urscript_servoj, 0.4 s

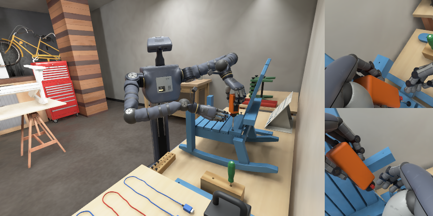R joints 58 16 -73 97 35 -31 102, 516 195 338, -17 91 -38, 98 18 0, 61, tips 15 10 124, 21 86 125, 4 86 125, -13 85 121, -27 84 111. L joints 122 55 -115 114 72 -68 67, 552 243 401, 0 2 -100, -100 -9 0, 37, tips 7 -20 124, 22 -68 125, 5 -74 125, -13 -75 122, -27 -69 109. Torso joints 720. Base. Camera 1236 -391 664, -91 29 -30, 33 94 -7
servoj([1.0200, 0.2783, -1.2806, 1.7012, 0.6139, -0.5364, 1.7881]) # right
rq_move(94) # right
set_thumb([0.015, 0.010, 0.124]) # right
set_index([0.021, 0.086, 0.125]) # right
set_middle([0.004, 0.086, 0.125]) # right
set_ring([-0.013, 0.085, 0.121]) # right
set_little([-0.027, 0.084, 0.111]) # right
servoj([2.1224, 0.9565, -2.0101, 1.9818, 1.2620, -1.1851, 1.1747]) # left
rq_move(158) # left
set_thumb([0.007, -0.020, 0.124]) # left
set_index([0.022, -0.068, 0.125]) # left
set_middle([0.005, -0.074, 0.125]) # left
set_ring([-0.013, -0.075, 0.122]) # left
set_little([-0.027, -0.069, 0.109]) # left
set_torso([0.720])
set_base([0.000, 0.000, 0.0000])

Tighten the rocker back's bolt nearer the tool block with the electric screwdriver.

servoj([1.0349, 0.2137, -1.2379, 1.5709, 0.6653, -0.4295, 1.7803]) # right
rq_move(92) # right
set_thumb([0.015, 0.008, 0.124]) # right
set_index([0.021, 0.085, 0.125]) # right
set_little([-0.027, 0.088, 0.110]) # right
servoj([2.1230, 0.9533, -2.0115, 1.9828, 1.2562, -1.1932, 1.1911]) # left
rq_move(198) # left
set_thumb([0.021, -0.053, 0.115]) # left
set_index([0.020, -0.054, 0.121]) # left
set_middle([0.005, -0.063, 0.122]) # left
set_ring([-0.012, -0.070, 0.121]) # left
set_base([0.000, 0.000, -0.0003])
